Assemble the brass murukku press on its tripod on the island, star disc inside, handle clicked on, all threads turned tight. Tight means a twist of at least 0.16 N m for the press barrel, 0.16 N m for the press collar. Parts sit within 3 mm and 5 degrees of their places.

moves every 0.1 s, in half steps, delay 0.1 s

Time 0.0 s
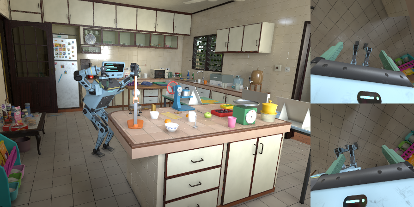C512 R351590864500600499454499411110e277557857 L431580944500600499453500412110e428562999

hold
R500496500 L500496500
R498484501e498484504 L498484501e496484501
R498470501e495466506 L497470502e492468503
R498458501499500498500e494454509 L497456502499500498500e491458502
R498450501e497450510 L500450500e488456497
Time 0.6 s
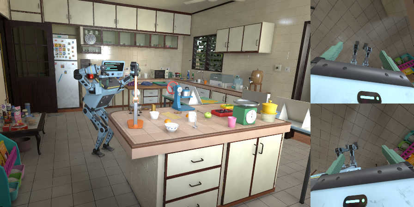C512 R351585864500600499454499411110e277554858 L431575944500600499453500412110e427558999

R500448500e500450510 L500448500e486454495
R500454500e500454507 L500454500e488456497
R500462500e498458504 L500462500e492460499
R500460500e498458504 L502460499e492460499
R500458500e499456506 L502458499e492458499
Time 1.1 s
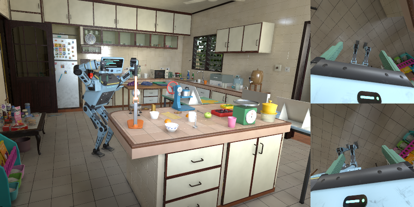C512 R351572865500600499454499411110e276539861 L431561944501600499453500412110e424544999

R500460500e499456506 L500460500e493458500
R500460500e499456506 L500460500e493458500
R500458497e499456506 L500458500e492458499
R500460497e501458504 L500460500e492460499
R500462500e501458504 L502462499e493462498
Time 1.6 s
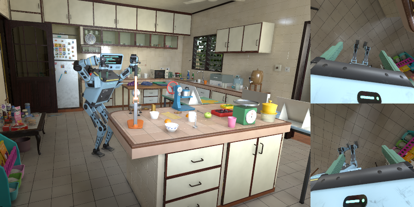C512 R351561864500600499454499411110e276529862 L431551944501600499453500412110e422535999

R501468502e500460503 L502468499e494464499
R502478499e499466498 L502480499e500470503
R503494498501500502500 L502494499501500502500e502486503
L502502499
R500502500
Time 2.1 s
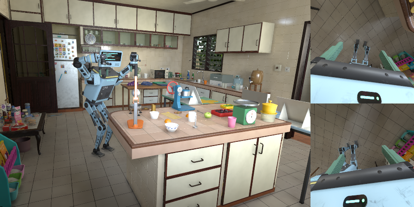C512 R351556864499600499454499411110e276520862 L431546944500600500453500412110e421527999

hold
hold
B501500499
B506498495
B514494487
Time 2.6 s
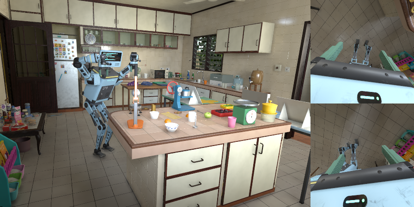C512 R351556864500600499453499412110e276520862 L431546943500600500453500412110e422527999

B524489478
B534485470
B542482463
B549479456
B554476451
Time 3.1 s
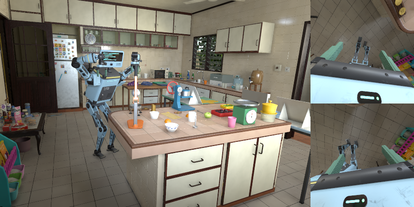C512 R349556843500600499443499418110e274520851 L439546913500600500442500418110e437527980

L500500497 B558474447
B561473445
B562472444
B561472445
B558473447
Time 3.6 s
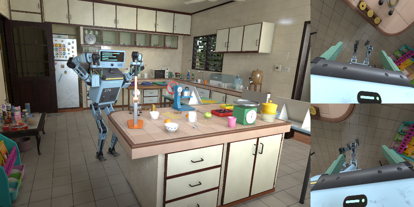C512 R341556809499600499428499431110e269520832 L443546859500600500427500432110e455527926

B555475450
B550478455
B544481460
B536485467
B527489475
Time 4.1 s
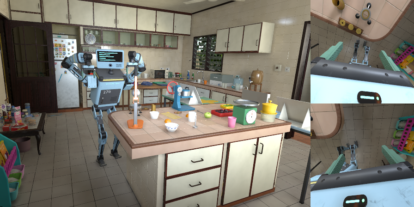C512 R329556784499600500417499444110e261520818 L437546816500600500417500444110e460527881

B517493484
B508496493
hold
hold
hold
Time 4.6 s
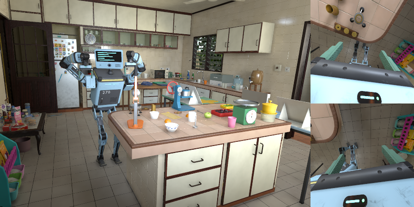C512 R326556780499600500416499446110e260520816 L435546809500600500415500447110e460527872

hold
hold
hold
hold
L508516507500494500500
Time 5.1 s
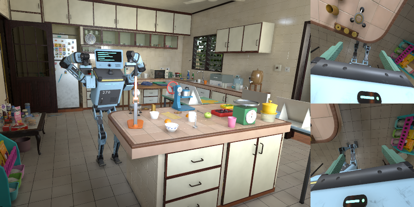C512 R326556780499600500416499446110e260520816 L435546809500600500415500447110e460527872

L516534515500488500494
L528556524500482500500
L534570530500476500496
L540582535500470500500
L540586538501470502495e558536549
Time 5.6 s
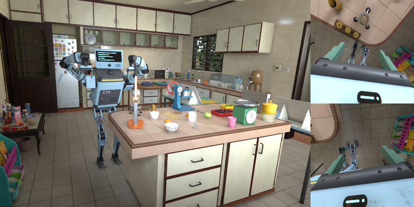C512 R326556780499600500416499446110e260520816 L443562816501600500427500432100e474535881

L540586538501470502500e552534551
L540584538500470500496
L542586536500470500500
L542586536500470500495
L542586536500470500500
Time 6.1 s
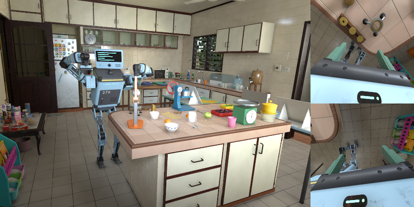C512 R326556780499600500416499446110e260520816 L453583825500600500447500415086e484543891

L540586538500470500496e531538549
L541586539500470500500e527536550
L540584538500470500495e524536549
L540586538500470500500
L542586536500470500496
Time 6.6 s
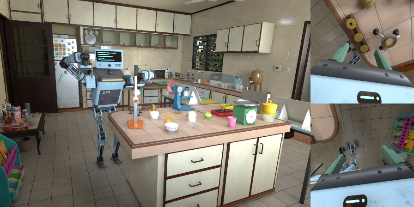C512 R326556780499600500416499446110e260520816 L463606835500600500473500404077e493554905

L542586536500470500500
L540588538500470500496
L540588538500470500500
L536586533500474500500e506534535
L524576522500482500500e504524519
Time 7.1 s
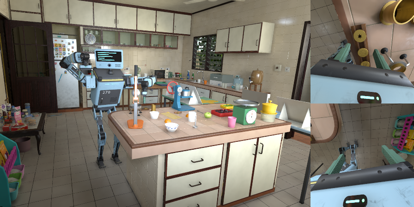C512 R326556780499600500416499446110e260520816 L474630845500600500501500400069e497566917

L511562512500490500500
L505538504
L503518500
L500506500
hold
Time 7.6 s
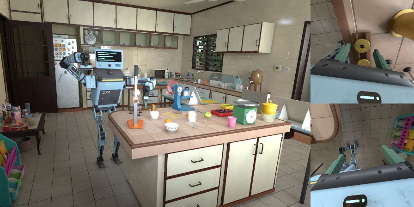C512 R326556780499600500416499446110e260520816 L477642847500600500507500400069e497571920

hold
L500500500
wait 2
L500510500502500499497
L500520500502500499494
L502522499
L502520499
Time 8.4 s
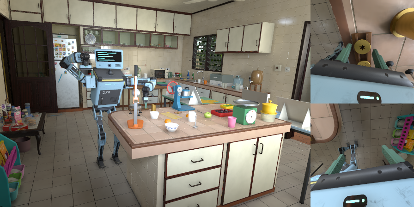C512 R326556780499600500416499446110e260520816 L477645847500600501507501400063e497572919

L500514500
hold
hold
L500500500500500500493
hold
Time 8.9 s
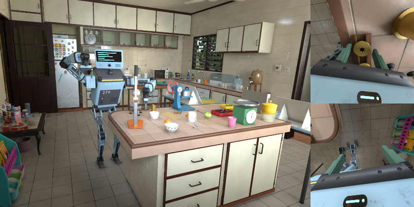C512 R326556780499600500416499446110e260520816 L477647847500600501507500400062e497573918

L500500500500500500493
hold
L500500500500500500493
hold
L500500500500500500493
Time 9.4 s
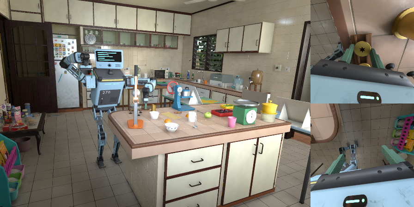C512 R326556780499600500416499446110e260520816 L477647847500600500507500400048e497573918

L500500500500500500504
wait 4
L500482500
L498460497
L490442480498494501500
L480434460500488500500e497468465
L471444437500480500500e490466435
L461458417500474500500e486470416
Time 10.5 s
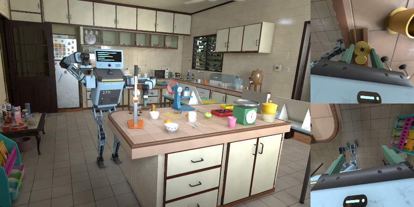C512 R326556780499600499416499446110e260520816 L474634841500600500513500401048e496567912

L456470413500472500500e479476407
L457468410499472498500
L457470410499472498500
L457470410498472501500
L456470413498472501500
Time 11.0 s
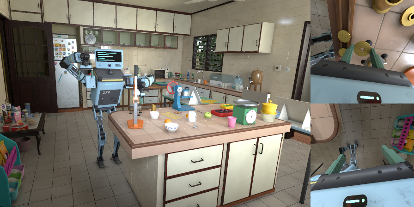C512 R326556780499600499416499446110e260520816 L463625817500600500539500408048e489561886

L458474416499474498500
L467498432499480498500
L477522452500486500500
L489528475498492501500
L497518492
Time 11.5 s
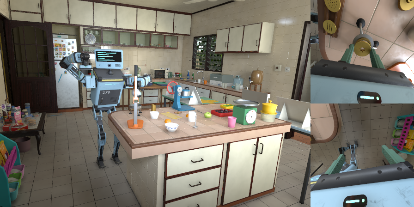C512 R326556780499600500416499446110e260520816 L454625800500600501556501417048e480562871

L501510502
L501504502
L500502500
L500502500
hold
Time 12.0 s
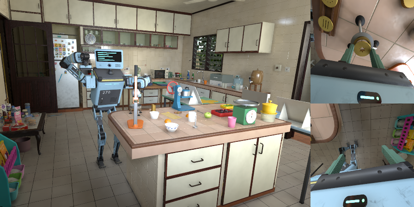C512 R326556780499600500416499446110e260520816 L454627799500600500556500417048e480563871

hold
hold
L500508500502500499500
L501516502e499500498
L501520502
L500514500
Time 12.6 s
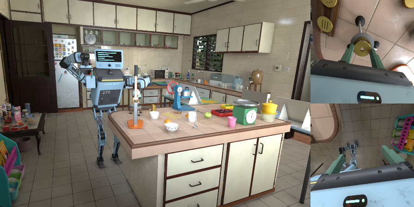C512 R326556780499600500416499446110e260520816 L454629800500600500556500417048e480564871

L498510501
L500506500
L500504500
hold
L500504500500500500500
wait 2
L500504500500500500511
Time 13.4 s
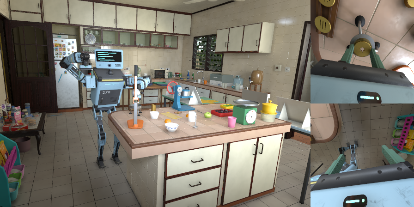C512 R326556780499600500416499446110e260520816 L454631800500600500556500417048e480564871

hold
hold
hold
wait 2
L500486503500500500507
L505468506500498500514
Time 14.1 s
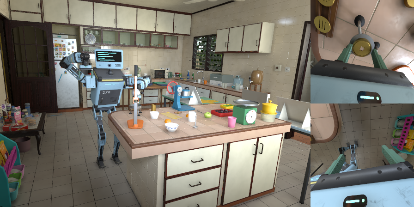C512 R326556780499600500416499446110e260520816 L454631799500600500556500417059e480564871

L529454516500490500500
L555456531500482500500
L575470542500476500500
L583486548500472500504
L587492550500472500500e531494562
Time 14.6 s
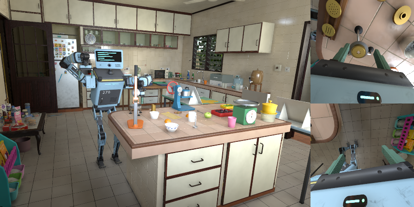C512 R326556780499600500416499446110e260520816 L467621807500600500567500426077e487561883

L588492552502472499500e525492558
L587490550502472499500
L588492549500470500503
L586500549500472500500
L578506545500474500500
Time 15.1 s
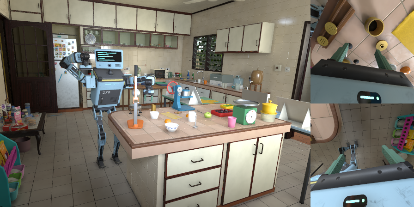C512 R326556780499600500416499446110e260520816 L490619821500600500585500447080e493561899

L550524531500484500500
L522538513502492499500
L507530502
L502514499
hold
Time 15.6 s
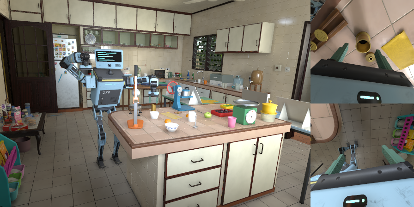C512 R326556780499600500416499446110e260520816 L500625826500600500590500456080e494564902

hold
hold
hold
L500514500500500500496
L502528499500500500492
L502542499500500500493e500512497
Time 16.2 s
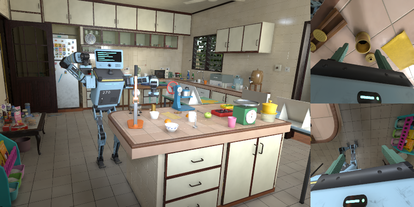C512 R326556780499600500416499446110e260520816 L499627826500600500590500456076e495565902

L500546497498500501493e501512494
L500544497
L500534500
L500518500
hold
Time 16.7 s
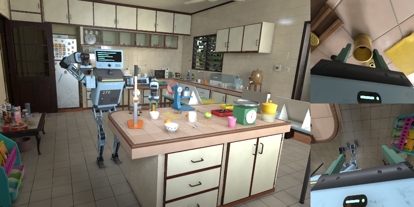C512 R326556780499600500416499446110e260520816 L500638826500600500590500456065e495569901

L502502499
L502500499500500500492
L500500500
L500500500500500500492
hold
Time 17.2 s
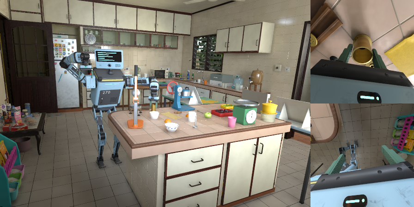C512 R326556780499600500416499446110e260520816 L500639826500600500590500456052e495569901

L500500500500500500492
hold
hold
hold
L500480500
L496458498
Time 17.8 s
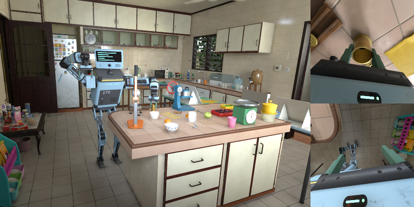C512 R326556780499600500416499446110e260520816 L500638826500600500590500456051e495569901

L479434488499494498500
L459424478499488498500
L440430465500480500500
L424446457500474500500e480464455
L416454453500474500500e475464449
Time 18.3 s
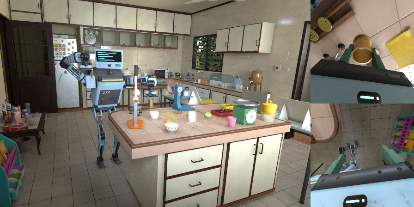C512 R326556780499600500416499446110e260520816 L490622820500600500594500467051e493563898

L414454451500474500500e471466447
L416454453500472500500
L416454453500472500500
L416454453500472500500
L417460454500474500500
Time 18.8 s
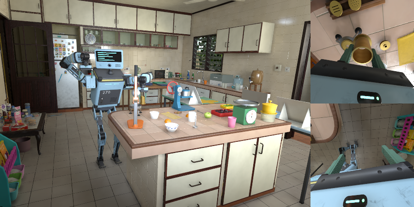C512 R326556780499600500416499446110e260520816 L467610807500600500600500492051e485554883

L433484463500478500500
L453510473499484498500
L475520486
L492516496498498501500
L501508502
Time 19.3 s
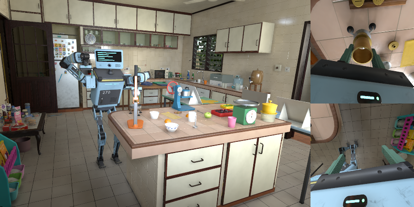C512 R326556780499600500416499446110e260520816 L454610799501600500600499507051e477552872

L501504502
hold
hold
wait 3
L500514500
L500530500
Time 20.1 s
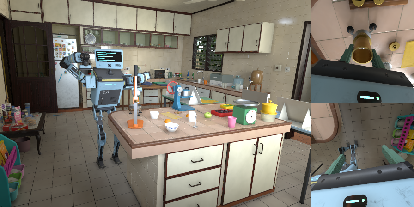C512 R326556780499600500416499446110e260520816 L454611799500600500600500507051e478553872

L500534500e502508499
L500526500
L500520500
L501514502
L500506500
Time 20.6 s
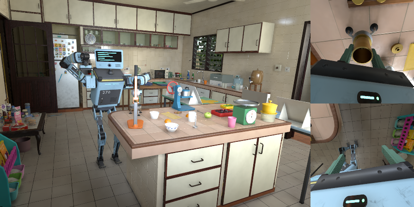C512 R326556780499600500416499446110e260520816 L454619799500600500600500507051e478555872

L500502500
hold
hold
hold
L498500501502542499500
L498500501502584499500
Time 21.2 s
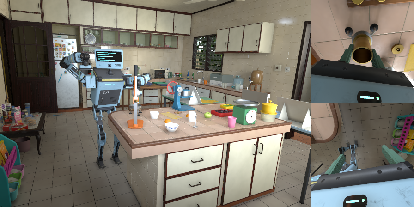C512 R326556780499600500416499446110e260520816 L454620799500600500600500504051e479557872

L498500501502600499500
L498500501500600500500
L500500500500600500500e503508500
L500500500500600500500
L500500500500602500500
